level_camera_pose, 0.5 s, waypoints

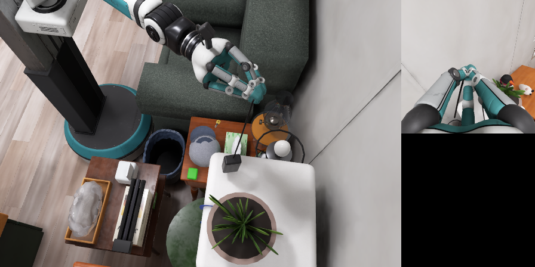R 106 509 323, 73 3 -68, -31 90 -29, 0, tips 0 -7 148, 8 -4 151, 5 6 151, -3 4 150, -9 -5 147. Camera 2089, 0 91 42, 100 0 0
R526627331573503432469590471000t500500500i500500500m500500500r500500500l500500500

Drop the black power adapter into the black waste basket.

R526627331573503432469590471050t500530478i455515464m472463465r526465465l535513469
